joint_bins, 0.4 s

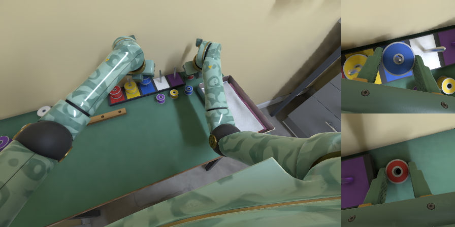R joints 37 -3 15 85 146 100 135, 621 -301 21, 50 -1 -87, -1 -100 0, 34. L joints 66 -8 -57 59 55 -86 53, 626 -85 77, 45 -22 -87, -43 -91 1, 49. Torso joints 302. Base. Head -20 57. Camera 145 -24 524, 51 -19 -84, -35 -94 0

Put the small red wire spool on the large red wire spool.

128 128 128 128 128 128 128 56 126 127 126 124 124 135 125 90 128 128 128 128 128 128
